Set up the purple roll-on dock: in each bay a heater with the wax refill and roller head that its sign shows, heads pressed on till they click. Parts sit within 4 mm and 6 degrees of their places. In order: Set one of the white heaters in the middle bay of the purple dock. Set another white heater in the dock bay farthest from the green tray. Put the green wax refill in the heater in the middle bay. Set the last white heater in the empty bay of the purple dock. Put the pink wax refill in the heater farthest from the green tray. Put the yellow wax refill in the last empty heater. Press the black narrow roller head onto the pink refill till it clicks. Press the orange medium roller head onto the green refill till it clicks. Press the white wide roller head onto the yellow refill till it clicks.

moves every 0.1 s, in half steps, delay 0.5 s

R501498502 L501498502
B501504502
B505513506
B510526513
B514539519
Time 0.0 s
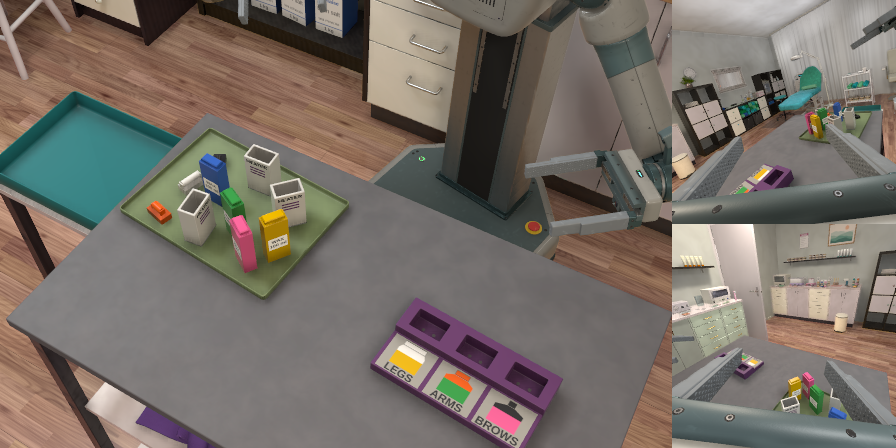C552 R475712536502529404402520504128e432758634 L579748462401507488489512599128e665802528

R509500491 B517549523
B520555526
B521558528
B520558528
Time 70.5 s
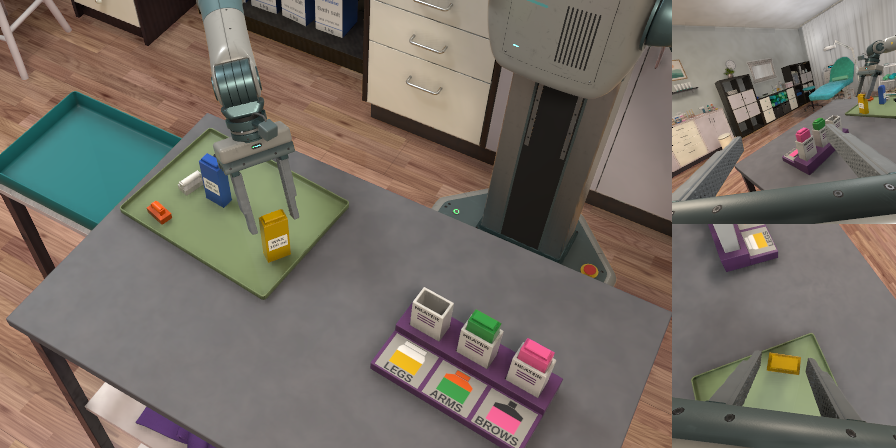C552 R470785479519590461410500457069e448721591 L638748417405507470471512595128e711802496

hold
hold
hold
R503476501
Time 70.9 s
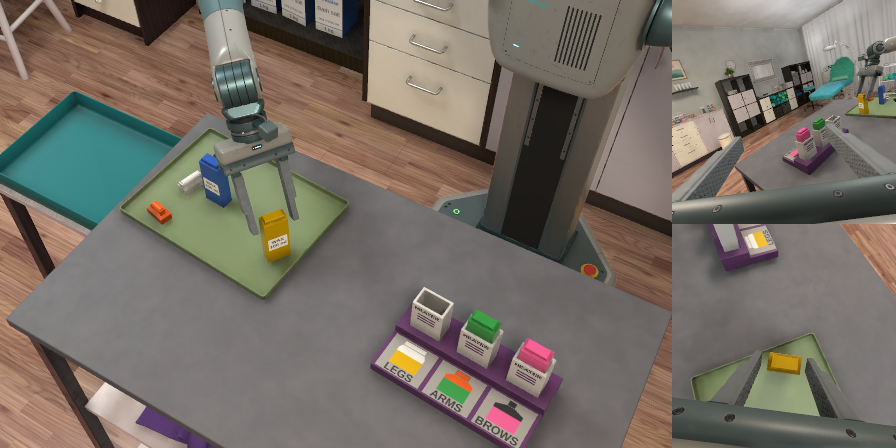C552 R470785479519590461410500457046e448722590 L638748417405507470471512595128e711802496

R506450499500502500500e499476494
R521420488500510500500e498462487
R540400476500520500500
R562396459500532500500
R580400446500542500500
R594414437500548500500
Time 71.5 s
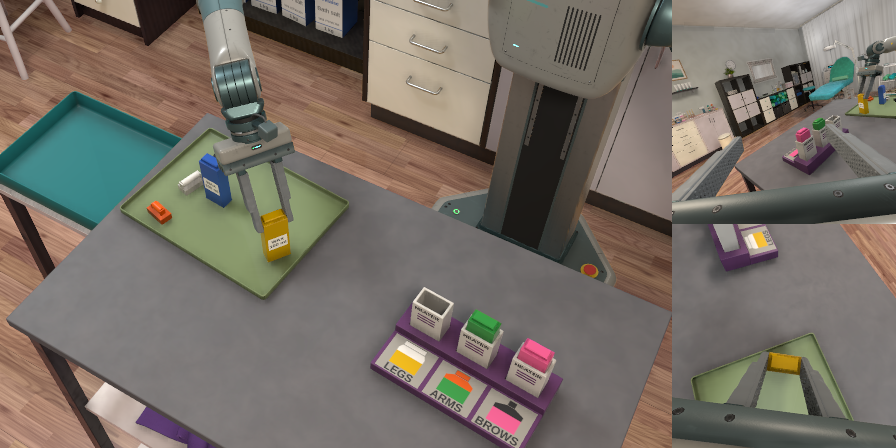C552 R470784479519590461410500457047e448721590 L638748417405507470471512595128e711802496

R603424433498550501500
R607432428498552501500
R609436427498552501500e539442364
R611442426499552498500e550442356
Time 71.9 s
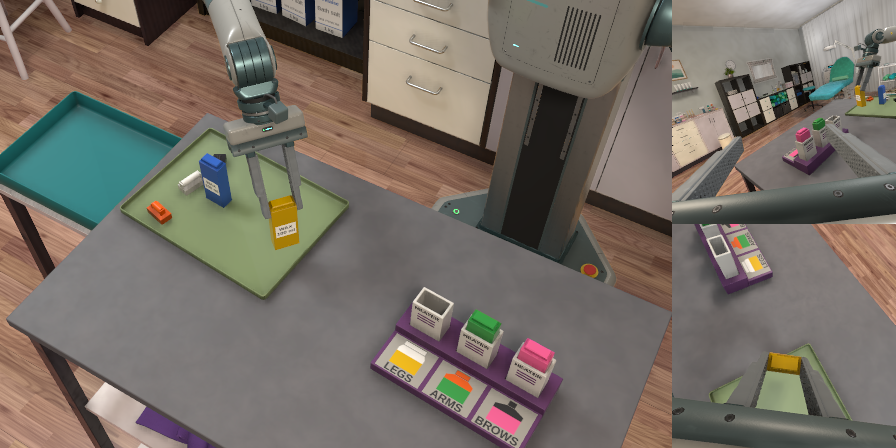C552 R476770475514590459405500468047e448715587 L638748417405507470471512595128e711802497

R612444428497552499500e563438354
R614450427497552499500
R615452429498552501500
R616456428498552501500
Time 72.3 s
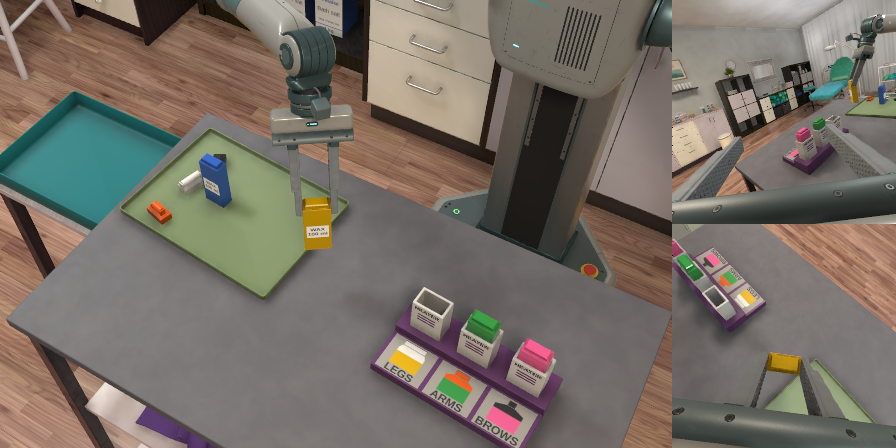C552 R492758464502590457400500495047e450707570 L638748417405507470471512595128e711802496

R616462428498552501500
R614472432497548499500
R606486435497540499500e615472384
R583506451497526499500
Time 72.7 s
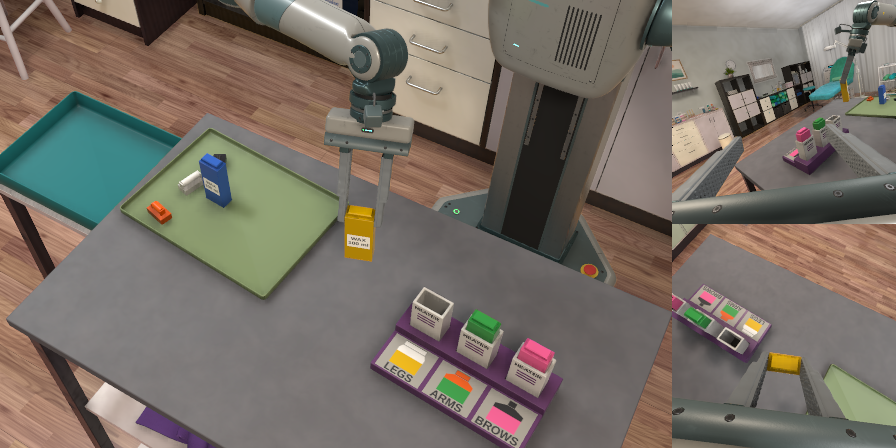C552 R512749450488590458404500527047e463696541 L638748417405507470471512595128e710802497

R558520468
R531522485500506500500
hold
hold
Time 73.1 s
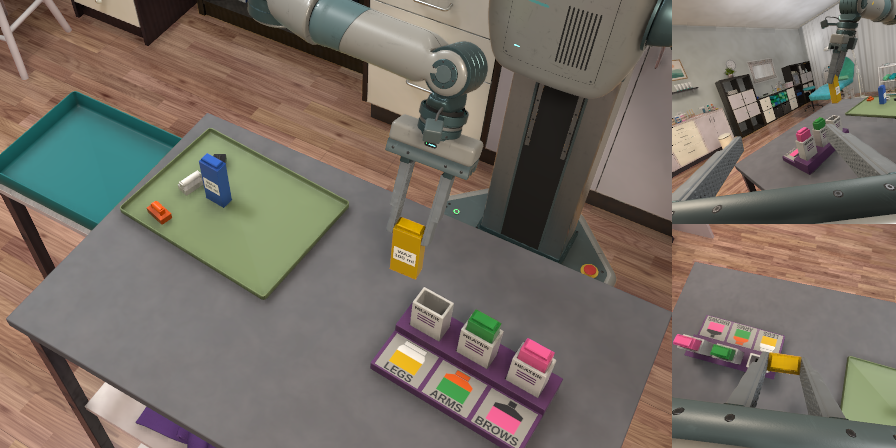C552 R528745440478590462413500549047e477690524 L638748416405507470471512595128e710802497

R501498502
hold
hold
hold
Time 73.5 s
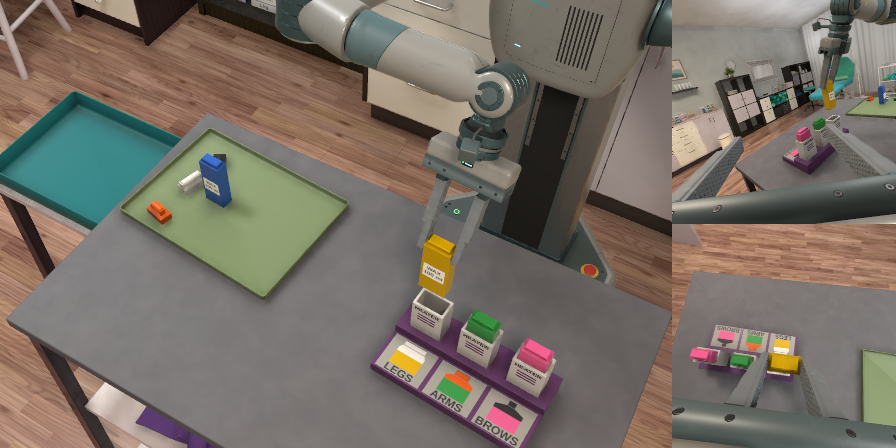C552 R538747435475590464417500556047e488689513 L638748416405507470471512595128e710802497

hold
R498496505
R496496506
hold
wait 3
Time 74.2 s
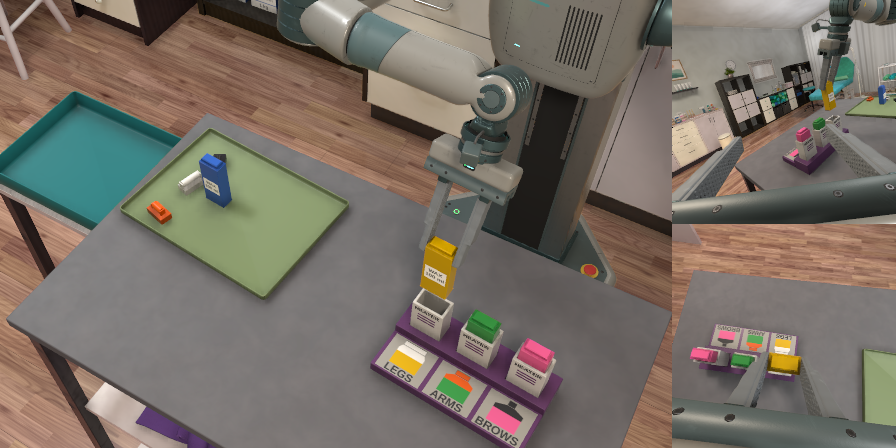C552 R538748434475590464418500557047e489690512 L638748416405507470471512595128e710802497

R499518503
R499538503500502500500
R499552503
R501554502
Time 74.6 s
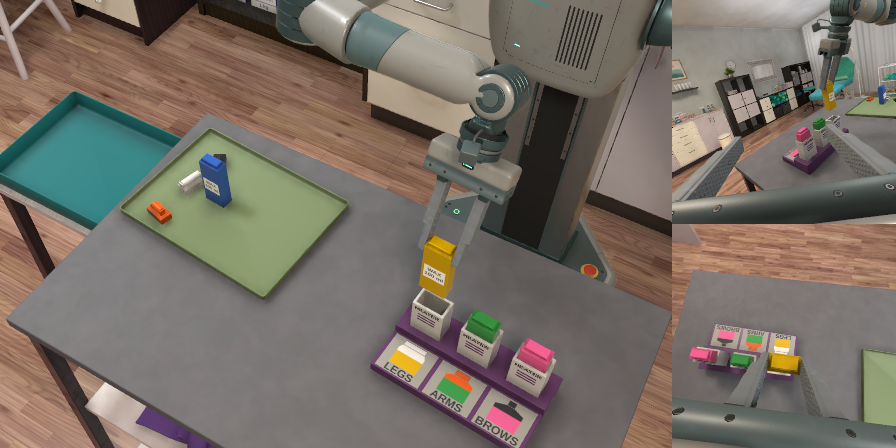C552 R538748435475590464418500557047e489690513 L638748417405507470471512595128e710802497

R502544504
R502534504
R500530504
R500530504
R500522504
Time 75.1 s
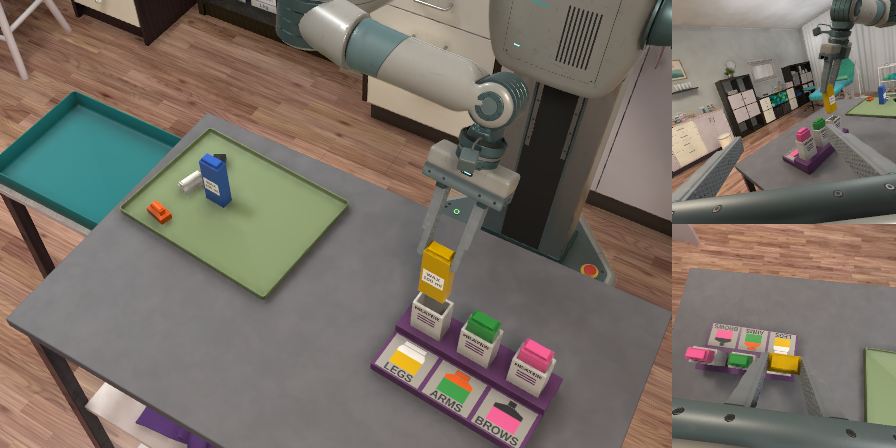C552 R537754434475590465418500557047e488694512 L638748416405507470471512595128e710802497

hold
R499502503
hold
hold
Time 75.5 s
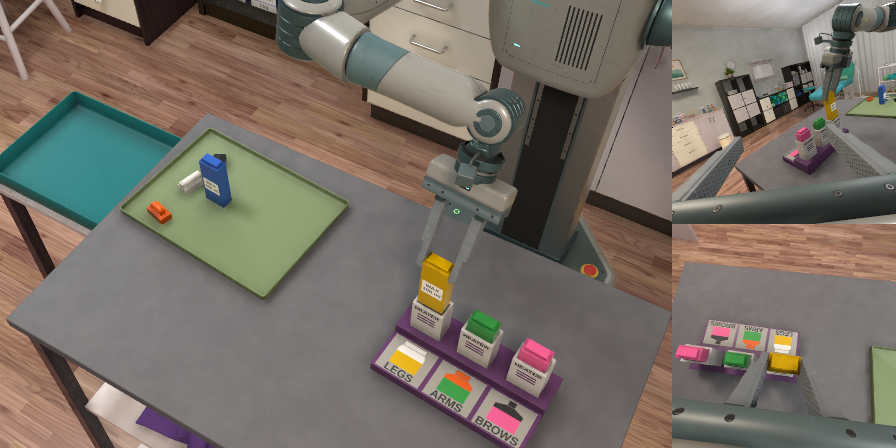C552 R538759434475590465418500557047e488696511 L638748416405507470471512595128e710802497

R499520503
R499544503
R499570503
R500578504
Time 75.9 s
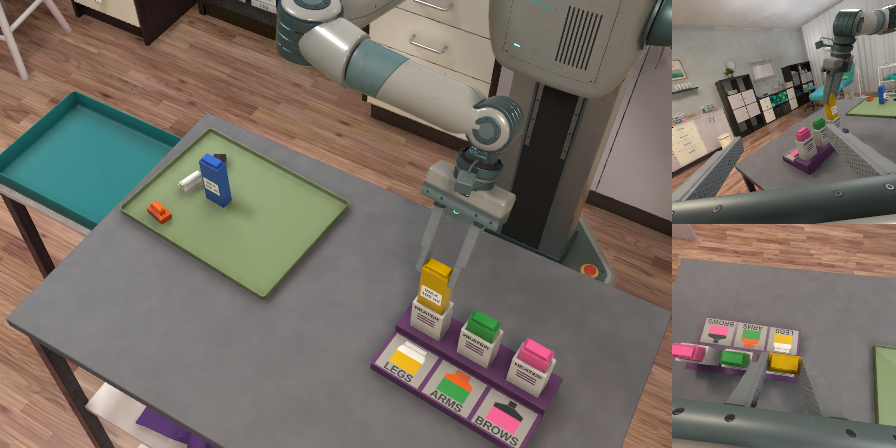C552 R538762435475590465418500557047e488698511 L638748417405507470471512595128e710802497

R500570504e498540496
R500554504
R500534504
R499520503
R499508503
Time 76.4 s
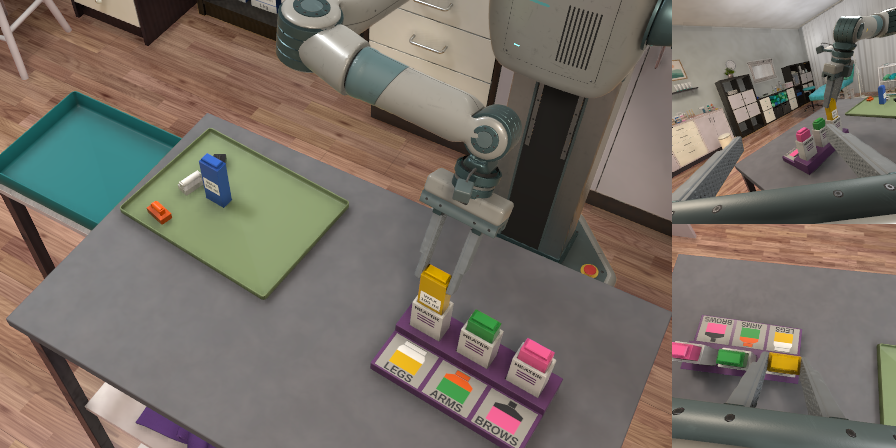C552 R538768434475590465418500557047e488702511 L638748417405507470471512595128e710802497

hold
hold
hold
hold
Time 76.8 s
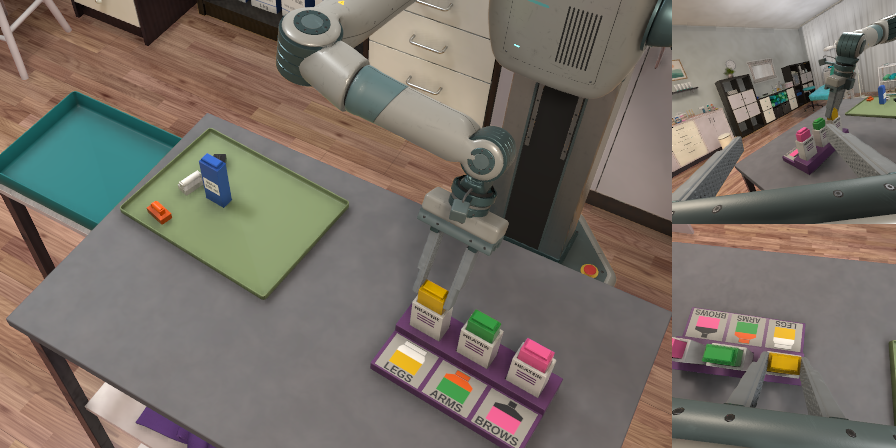C552 R538778435475590465418500557047e488708510 L638748416405507470471512595128e711802497

R499498503500500500513
hold
hold
hold
R499486503
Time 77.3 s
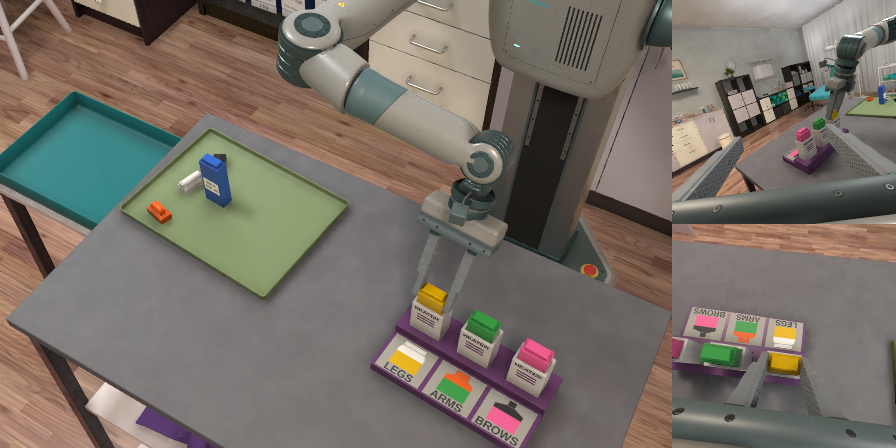C552 R538780435475590464418500557047e488708510 L638748417405507470471512595128e711802497

R499466503
R498434505
R494404510
R476394529500504500500
R450402553498510501500
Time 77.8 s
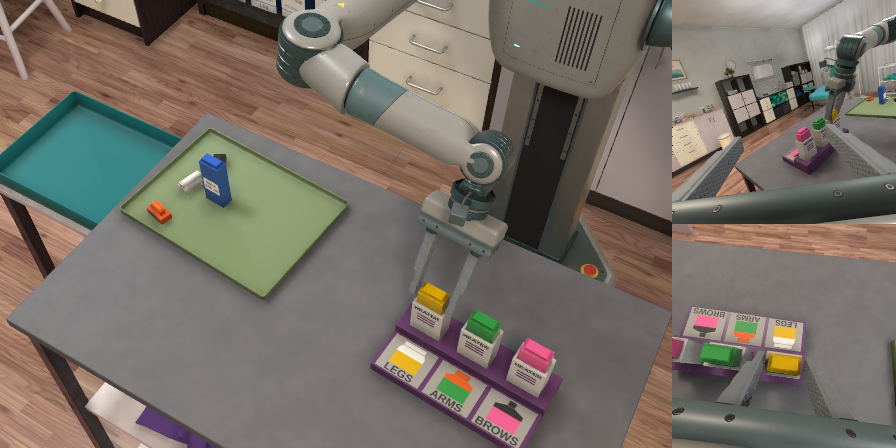C552 R538780435475590465418500557060e488708510 L638748416405507470471512595128e711802497

R425424579498518501500e443450565
R406446594498524501500e430460580
R397464605500528500503
R393480609501530502500
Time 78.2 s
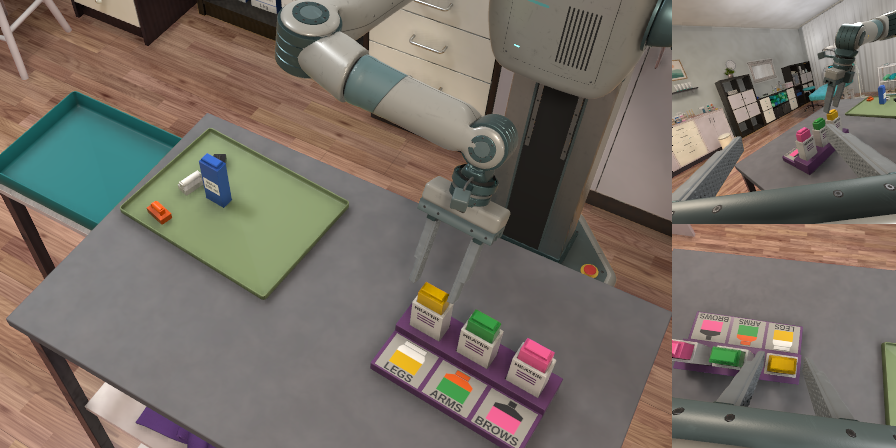C552 R537769435475590464418500557060e487704511 L638748416405507470471512595128e711802497

R394488611501532502505
R392496612501532502500
R392500612501532502500
R392504612501532502500e439508605
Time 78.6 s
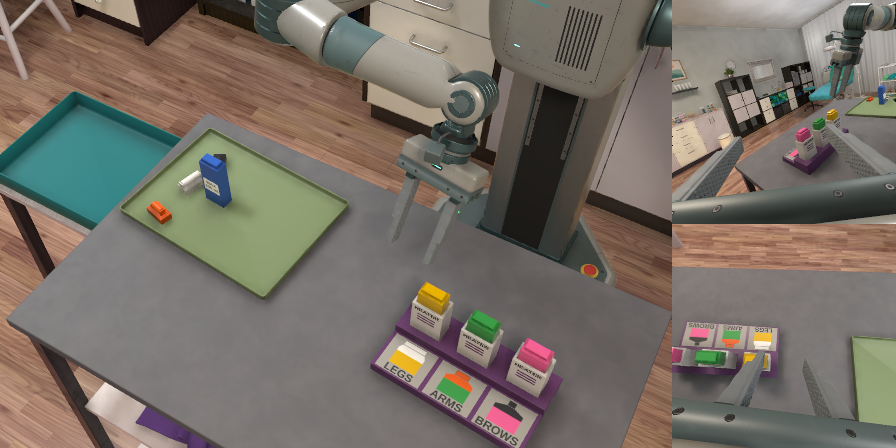C552 R525758446471589466424500565060e479695520 L638748417405507471472512595128e710802497

R392506612501532502503e446506608
R394508611501534502500e449508611
R394510611501532502500e455514613
R394512611501532502500e457518618
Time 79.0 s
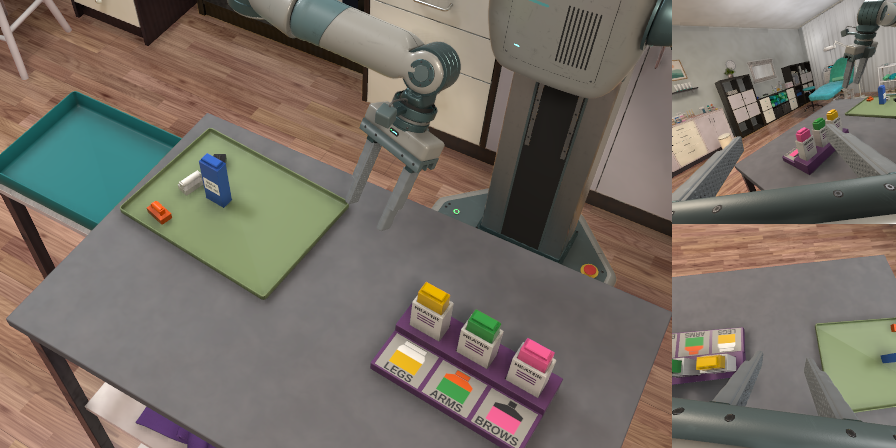C552 R508756463465589471436500577065e467694535 L638748417405507471471512595128e710802497

R394514611501532502503e462522620
R395514613501532502500e467526625
R396516612499532503500e474526626
R396518612499532503500e482524624
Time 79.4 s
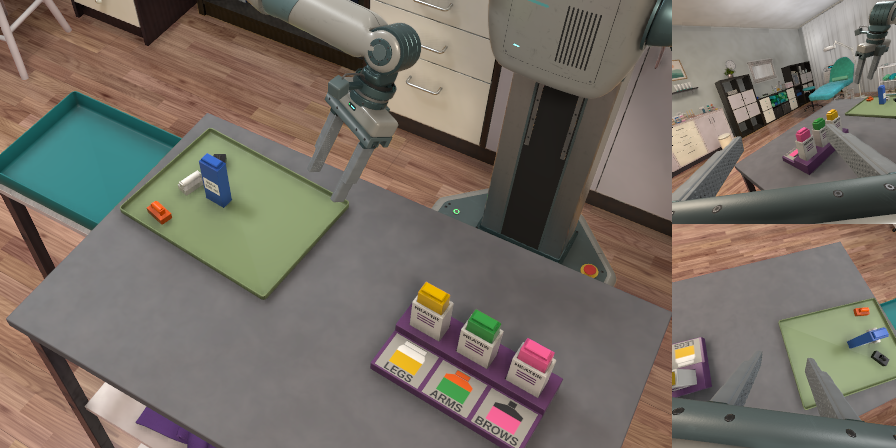C552 R491757480460589477450500587068e458695552 L638748417405507471471512595128e710802497

R396520610499532503500
R396520610501532502500
R396524610501532502500
R397528609501532502500
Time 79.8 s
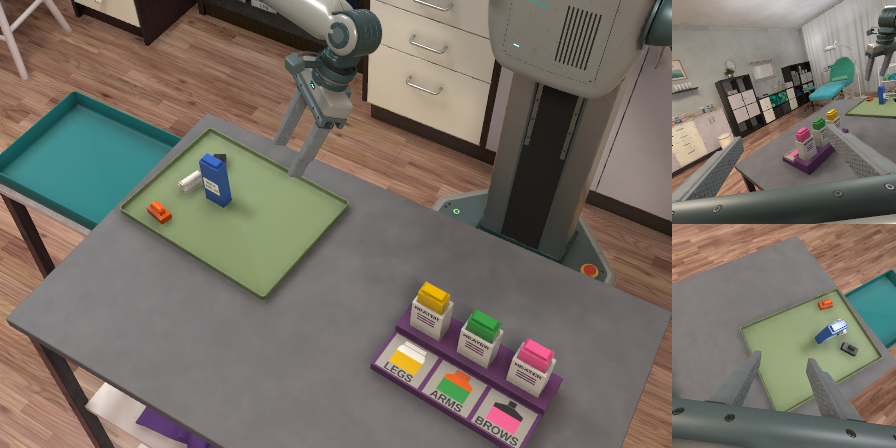C552 R474759498457589485466500594071e451698572 L638748417405507471472512595128e710802497

R403534607499528503500
R408540600499524503500
R423544584501516502500
R443544561
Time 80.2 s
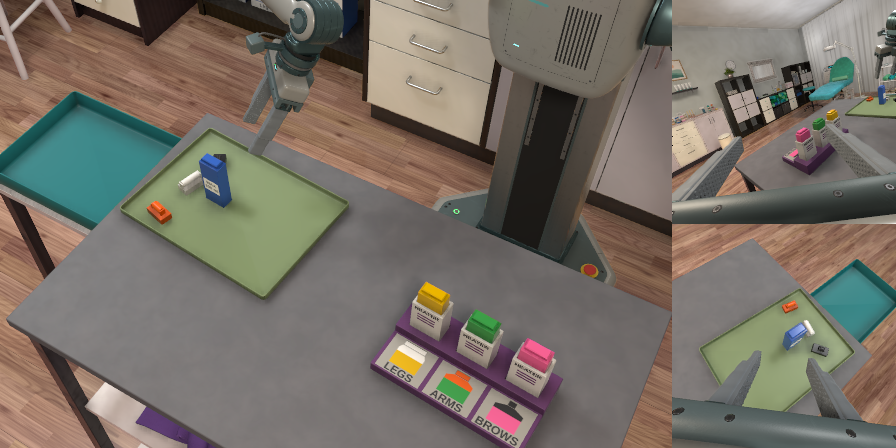C552 R457763515454588492483500599071e448703593 L638748417405507471472512595128e710802497

R467536538500504500500
R485522519
R495510509
hold
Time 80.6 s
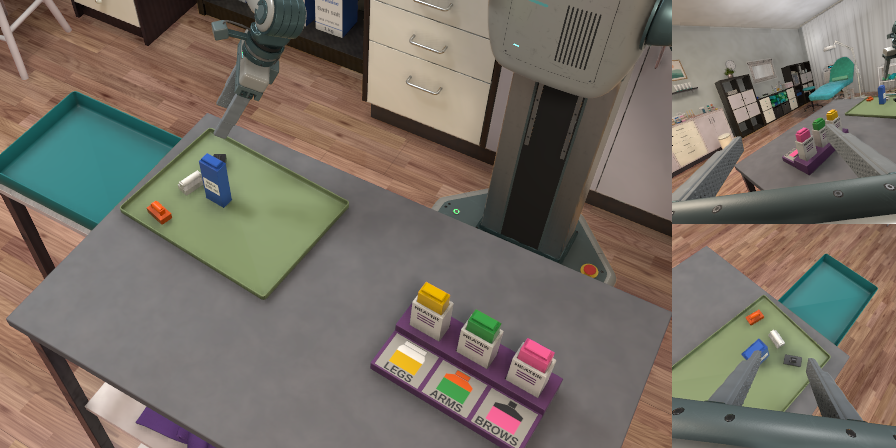C552 R441768531452588499498500600071e449709611 L638748417405507471472512595128e710802497

hold
hold
hold
hold
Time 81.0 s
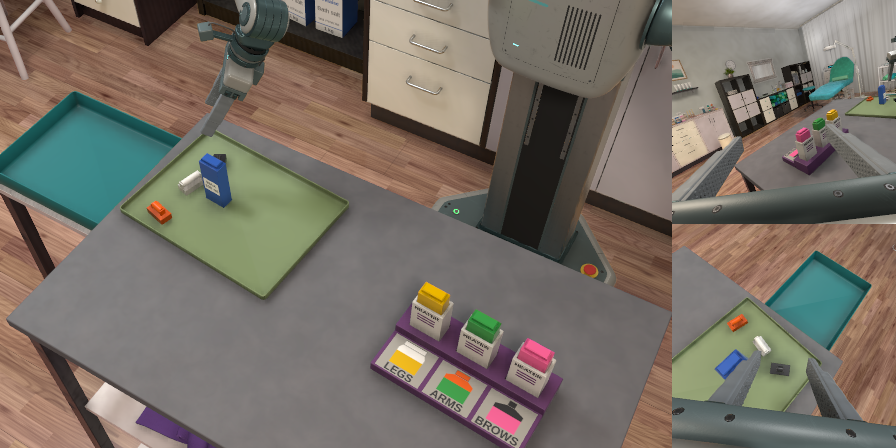C552 R435774537453588500501500600071e451712620 L638748417405507470471512595128e710802497

R502498499e499494494
R504498498e499492489
hold
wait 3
R503522501
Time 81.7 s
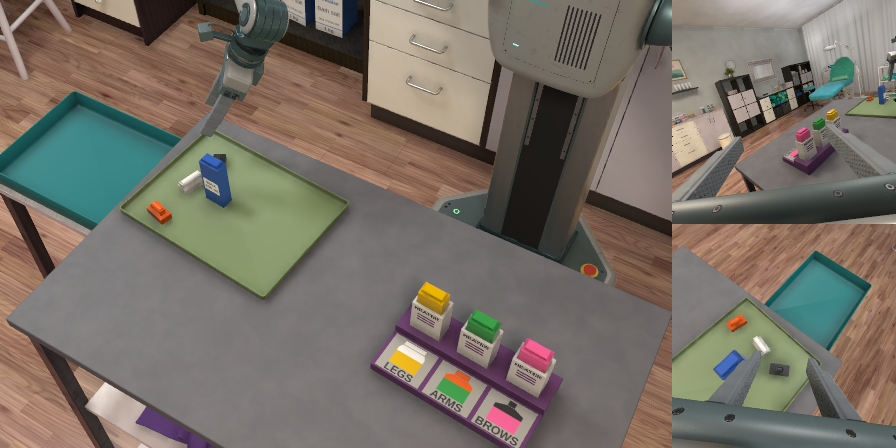C552 R435774537452588500501500600071e451712620 L638748417405507470471512595128e710802497

R503548501
R501580502
R501602502
R501614502
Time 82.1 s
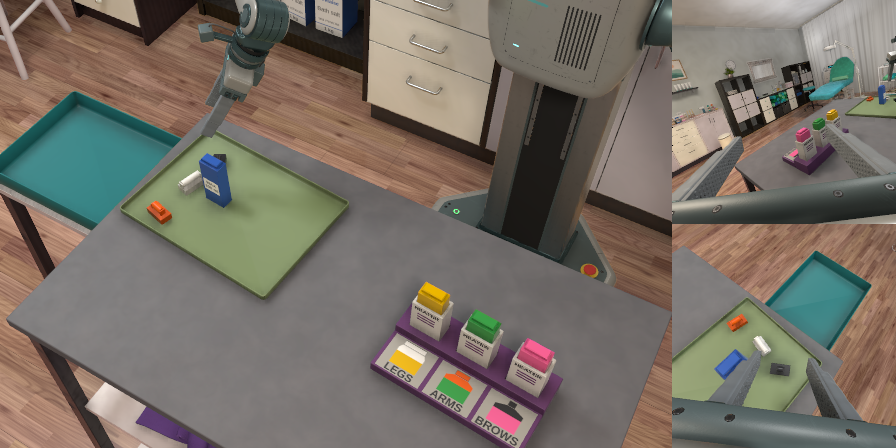C552 R436774537452588501501500600071e451711620 L638748417405507470471512595128e711802496

R501618502
R503604501e495522476
R504586503e497520479
R504556503
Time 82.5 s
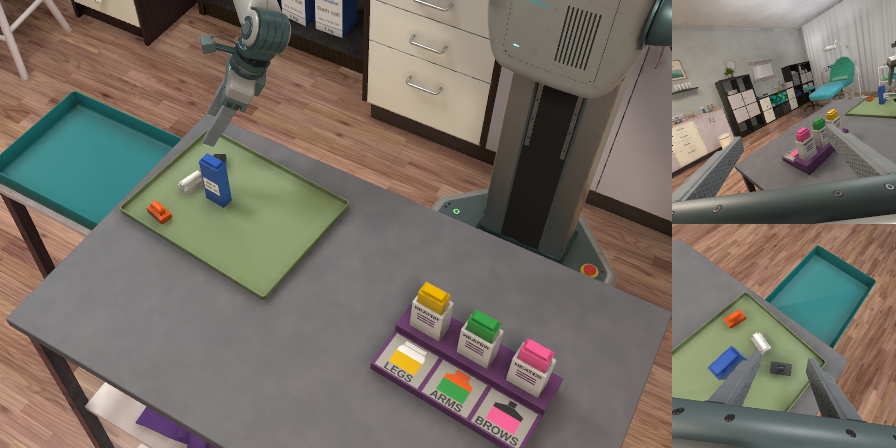C552 R436782537452588500501500600071e451713619 L638748417405507470471512595128e711802496

R502534504
hold
hold
hold
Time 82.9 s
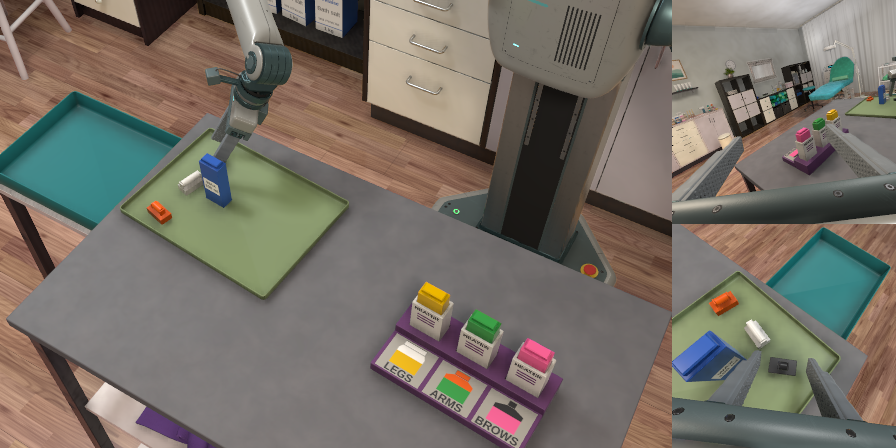C552 R436801537452588501501500600071e450718617 L638748417405507470471512595128e711802496

R502498499500500500460
R502498499501500502460
R502498499501500502460
R501498502500500500490
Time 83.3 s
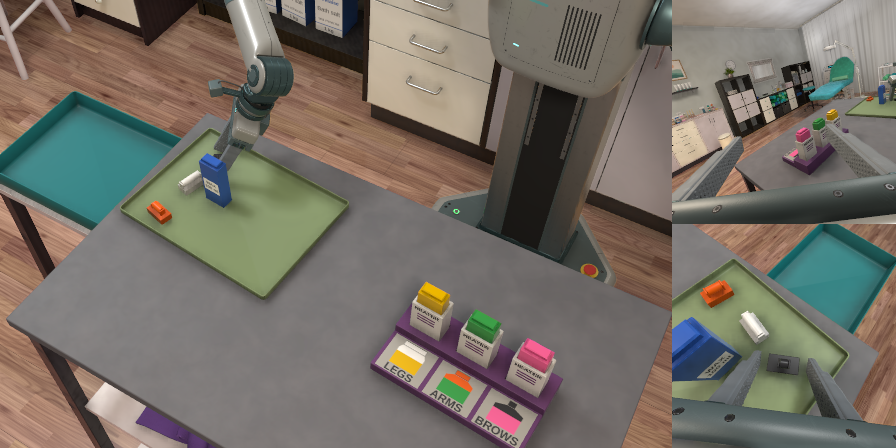C552 R436807537452588500501500600071e450720615 L638748417405507470471512595128e710802497

R501498502500500500490
R501498502500500500490
hold
hold
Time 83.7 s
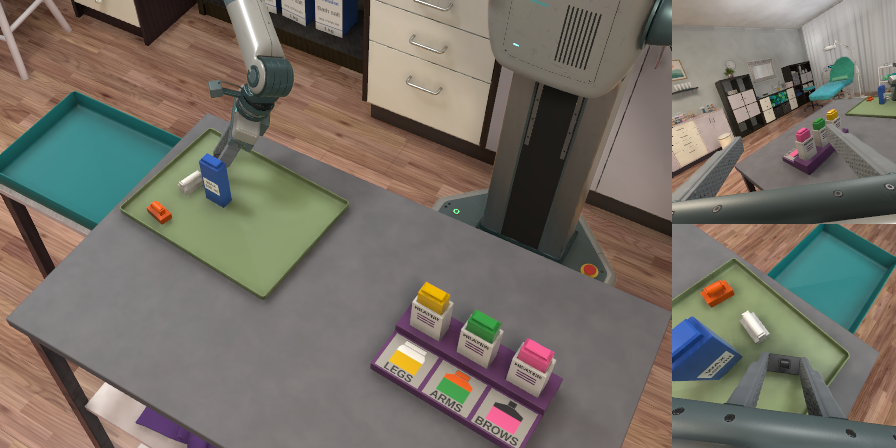C552 R436807537452588501501500600046e450720615 L638748417405507470471512595128e710802497

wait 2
R501476502
R501450502
R501414502
R503388501
R503368501
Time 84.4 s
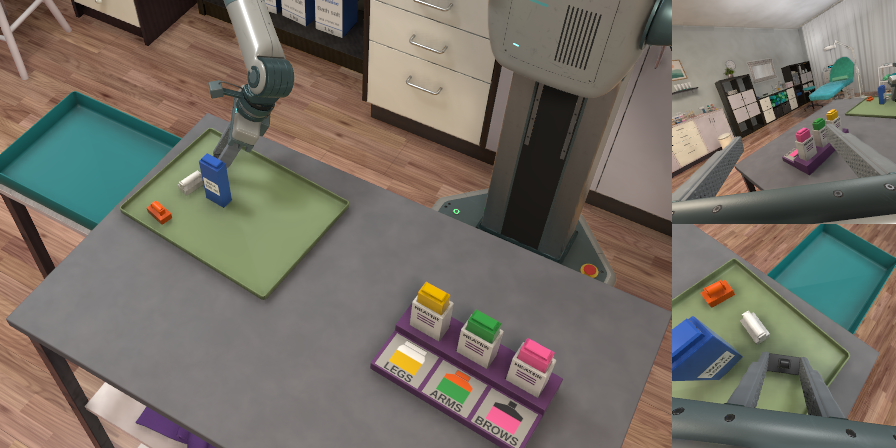C552 R436807537452588501501500600046e450720615 L638748417405507470471512595128e710802497

R509360496500500500500e503460505
R529370477500498500500e496458482
R553388452500494500500e490456443
R579414429500490500500e485458414
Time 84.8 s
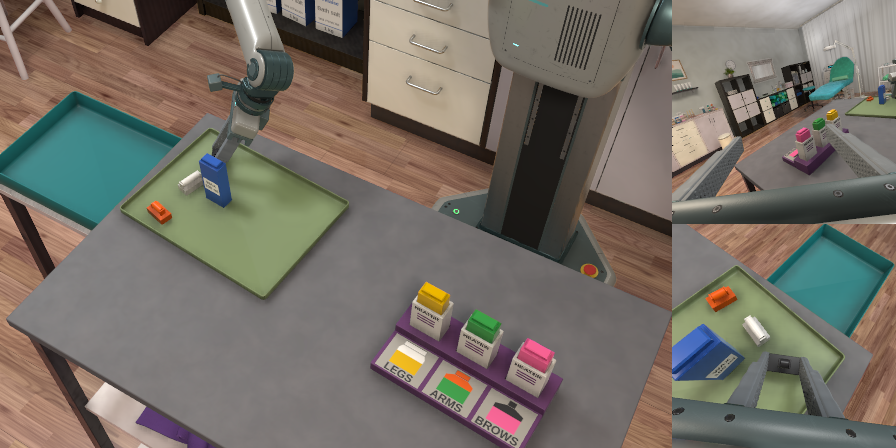C552 R436801537452588500501500600046e450718616 L637748417405507470471512595128e710802497

R593434413500484500500
R603452406500480500500
R606462402500478500500
R610470401500476500500
